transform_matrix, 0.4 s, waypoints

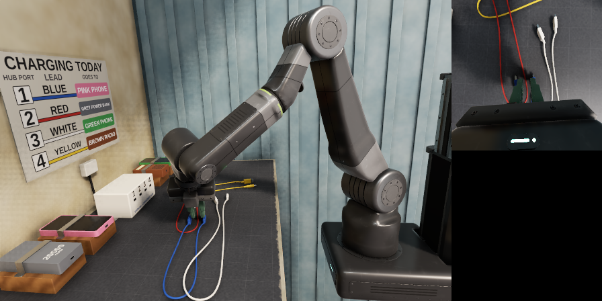R 531 104 29, 6 -42 -91, -99 -14 0, 15. Base. Camera 329 733 371, 17 -95 -26, -99 -16 -7
matrix: 0.126 -0.990 0.060 0.531 -0.897 -0.140 -0.420 0.104 0.424 -0.001 -0.905 0.029; gripper: 0.015
base: 0.000 0.000 0.000

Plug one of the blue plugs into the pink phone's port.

matrix: 0.217 -0.967 -0.132 0.517 -0.884 -0.138 -0.446 0.101 0.414 0.214 -0.885 0.021
